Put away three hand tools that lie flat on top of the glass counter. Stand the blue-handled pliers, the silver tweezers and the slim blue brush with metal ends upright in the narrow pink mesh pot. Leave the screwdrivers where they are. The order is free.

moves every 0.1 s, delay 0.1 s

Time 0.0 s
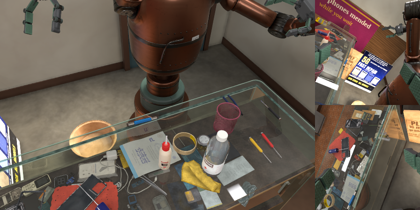C546 R407619440493573432416533544138e496560465 L610613466407507465464468588138e663668553

hold
R506504494500499500500
R516512484499498500488
R529520472498495501500 L500500500
R538525463497491502478
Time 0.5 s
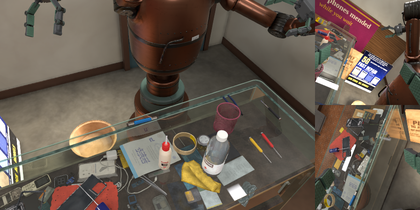C546 R410621437494573432416533543138e498561465 L610613466407507465464468588138e663668553

R543527459496487503500
R544527458496485503467
R545526457495484503500
R546526456495483503460e521517499
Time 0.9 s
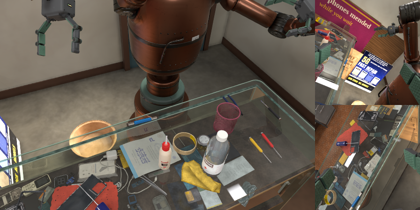C546 R424630424501570428410531529136e508569463 L610613466407507465464468588138e663668553

R546526456494482503462
R546525456494481504460
R545525456494481504468
R546525455494481504466
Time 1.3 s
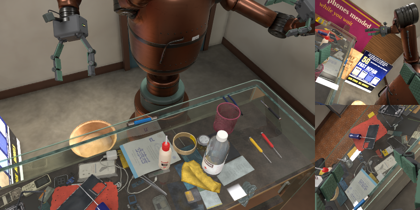C546 R440638409513566426404528508103e515575462 L610613466407507464464468588138e663668553

R546527456494481503500
R546527456494481503474
R544529457494481504500
R544529457494480504481
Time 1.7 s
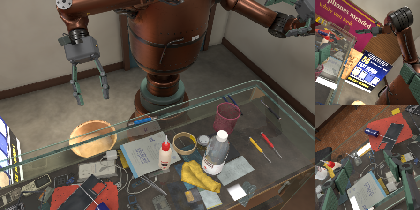C546 R455648394527562426404524485067e519583459 L610613466407507464464468588138e663668553

R544532458493480504500
R543533459493479504481
R542537461493479504500
R540539462493478504482
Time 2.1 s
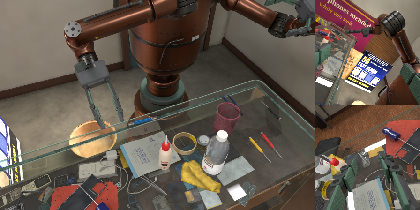C546 R470659380541558430409518462044e521592455 L610613466407507464464468588138e663668553

R538542465493478504500
R535545467493478504500
R531548472493478504500
R527549476493478504500
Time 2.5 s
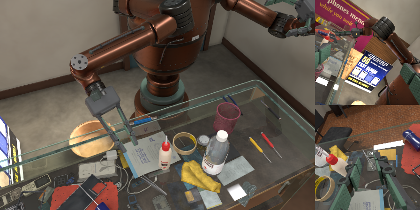C546 R483673368555556438421510439030e519604449 L610613466407507464464468588138e663668553

R521547482493480504500
R515541487494484503500e484534485
R509529493495489502500e488523490
R504515497497494501500e493510495
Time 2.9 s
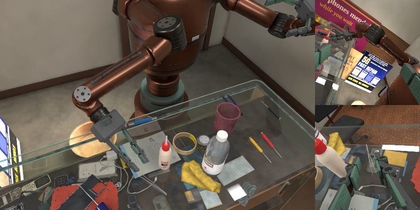C546 R490689362566554448437502422030e514618442 L610613466407507464464468588138e663668553

hold
hold
R499500500
hold
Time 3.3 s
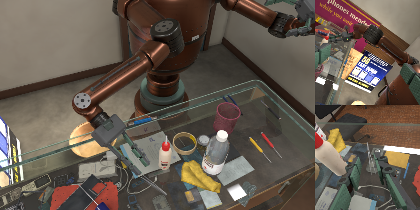C546 R491691361567554449440500420030e512621441 L610613466407507465464468588138e663667553

R501504498
R504510496500500500497
R507516494
R509518492500500501496
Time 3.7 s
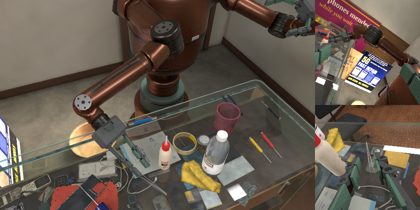C546 R492693360567554449440500420028e512622441 L610613466407507465464468588138e663668553

R508517493
R506515495
R504513497
R502510498
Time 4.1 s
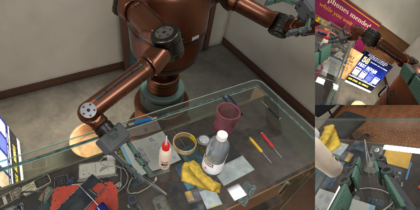C546 R494699358567554449440500420026e512626441 L610613466407507465464468588138e663668553

R501506499
hold
hold
R500500500500500500474
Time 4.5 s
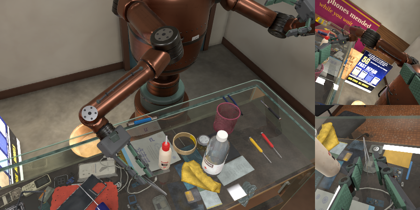C546 R495701358567554449440500420026e512628440 L610613466407507465464468588138e663668553

hold
hold
hold
hold
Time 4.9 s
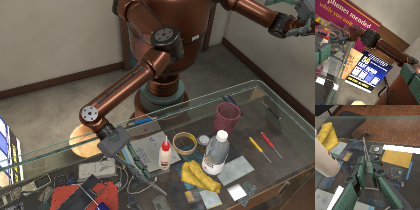C546 R495701358567554449440500420006e512628440 L610613466407507465464468588138e663668553

hold
hold
hold
R500484501
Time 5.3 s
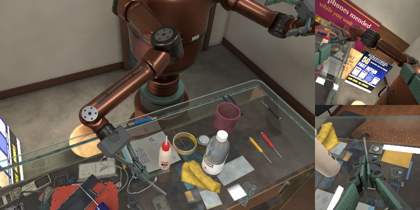C546 R495701358567554449440500420002e512628440 L610613466407507465464468588138e663668553

R501468502500500499500
R503448503499499500500
R506438505498497501500
R510433507494492502500e508462510
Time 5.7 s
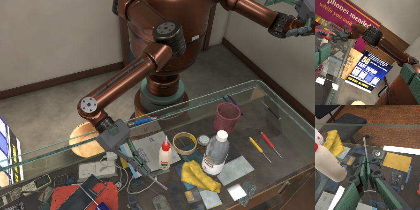C546 R495690358567554449440499420001e514623442 L610613466407507465464468588138e663668553

R513434510490488503500
R516440512487484504500
R517446512485483505500
R518453513485482506500
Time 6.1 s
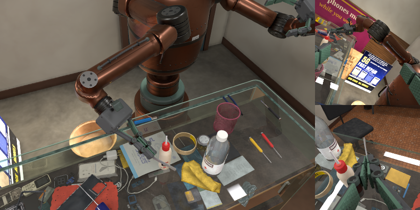C546 R500669362571552452451488414001e517611445 L610613466407507465464468588138e663668553

R519458513485482506500
R519461514485482506500e505482509
R520465514484481505500e500472510
R520466515484481505500e496464511
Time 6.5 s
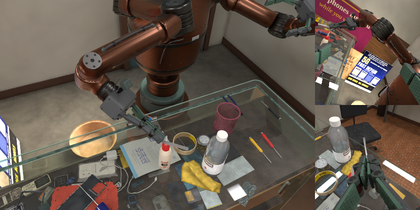C546 R506655366577549459471469409002e520605449 L610613466407507465464468588138e663668553

R521469515485481505500e496467511
R521471516485482506500e498469513
R523473516485482506500e501475513
R523474516485482506500e503479513
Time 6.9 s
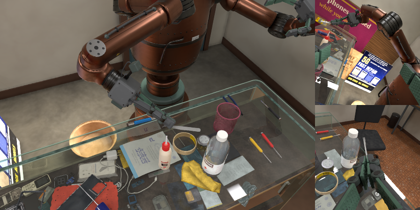C546 R513644371582547467493451413002e519594452 L610613466407507465464468588138e663668553

R523475517485482506500e502479513
R523478517485482506500e504483513
R524479518485482505500e506485514
R524481518485482506500e505484514
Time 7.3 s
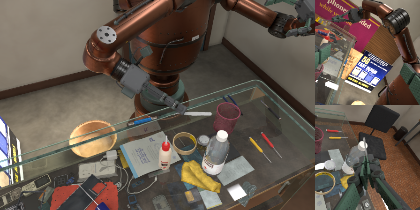C546 R521636377584548476515437424002e520587457 L610613466407507465464468588138e663668553

R524482518485482506500e505485514
R524483518484482506500e507488514
R524485518485482506500
R525487518485482505500
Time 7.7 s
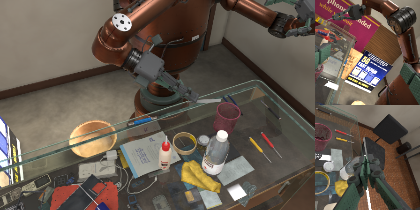C546 R529630383585551485534426442002e522582462 L610613466407507465464468588138e663668553

R525488518485482505500e510494514
R524490518485482505500e507490515
R524490518484482506500e508490516
R524492518485482506500
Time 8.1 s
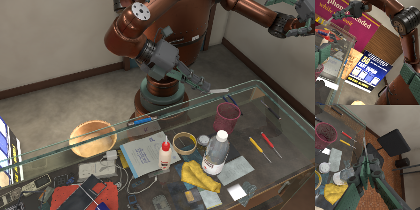C546 R538626389584554493549420464002e526580467 L610613466407507465464468588138e663668553

R524494518485482506500
R524495518485482506500
R523497517485482506500
R522498517484482506500
